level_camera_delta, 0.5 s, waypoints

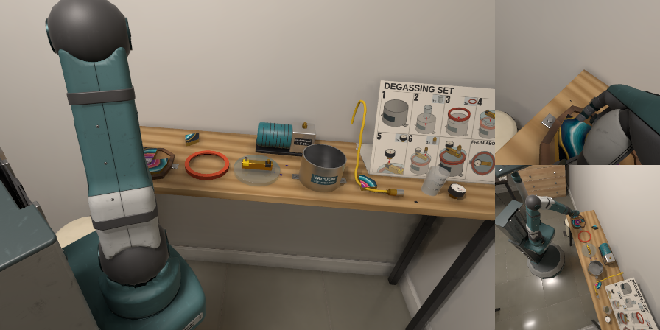R -351 564 782, -24 97 -2, -3 2 100, 43, tips 15 7 125, 15 86 126, 6 45 63. Camera 610, 3 59 80, 100 -6 0

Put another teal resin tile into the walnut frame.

R500508502502499500486t501512500i501487500m500500500
